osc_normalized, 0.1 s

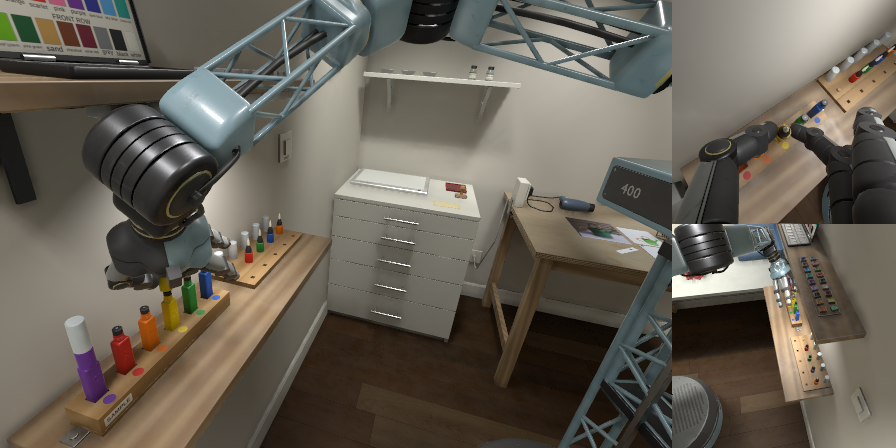R 889 -8 135, 31 -54 -78, -83 -56 6, 14, tips 0 -20 175, 30 103 174, 0 17 177, -30 98 176. Base. Camera 646 447 443, -3 -91 -41, -100 0 7

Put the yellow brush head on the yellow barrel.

[-0.001, 0.000, -0.015, 0.000, 0.000, 0.000, 1.00, 0.000, 0.000, 0.000, 0.000, 0.000, 0.000, 0.000, 0.000, 0.000, 0.000, 0.000, 0.000, 0.000, 0.000, 0.000]
